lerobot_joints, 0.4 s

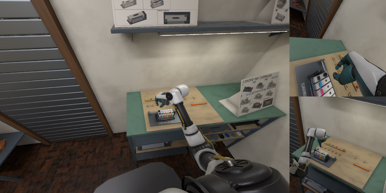R joints 16 25 112 41 -87 -15, 493 -280 121, 4 2 -100, 87 48 4, 3, tips 15 34 124, 16 59 125, 7 45 63, -10 42 56, -22 42 51. Torso joints 398. Base. Camera 74 -30 665, 69 -22 -69, -31 -95 0
{"j1.pos": 16.4, "j2.pos": 25.1, "j3.pos": 111.8, "j4.pos": 41.0, "j5.pos": -87.1, "j6.pos": -14.7, "grip.pos": 3, "thumb_x.pos": 15.2, "thumb_y.pos": 33.9, "thumb_z.pos": 123.5, "index_x.pos": 16.0, "index_y.pos": 59.2, "index_z.pos": 124.8, "middle_x.pos": 6.7, "middle_y.pos": 44.8, "middle_z.pos": 62.8, "ring_x.pos": -10.4, "ring_y.pos": 42.0, "ring_z.pos": 56.1, "little_x.pos": -22.3, "little_y.pos": 41.9, "little_z.pos": 51.2, "t1.pos": 398.2, "forward.pos": 0.0, "left.pos": 0.0, "turn_left.pos": 0.0}

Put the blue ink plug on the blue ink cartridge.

{"j1.pos": 36.7, "j2.pos": 19.9, "j3.pos": 81.0, "j4.pos": 38.3, "j5.pos": -83.0, "j6.pos": -29.3, "grip.pos": 5, "thumb_x.pos": 15.2, "thumb_y.pos": 31.9, "thumb_z.pos": 124.5, "index_x.pos": 15.0, "index_y.pos": 61.6, "index_z.pos": 125.1, "middle_x.pos": 6.8, "middle_y.pos": 41.8, "middle_z.pos": 71.6, "ring_x.pos": -10.3, "ring_y.pos": 40.8, "ring_z.pos": 62.5, "little_x.pos": -21.1, "little_y.pos": 39.9, "little_z.pos": 57.7, "t1.pos": 398.2, "forward.pos": 0.0, "left.pos": 0.0, "turn_left.pos": 0.0}
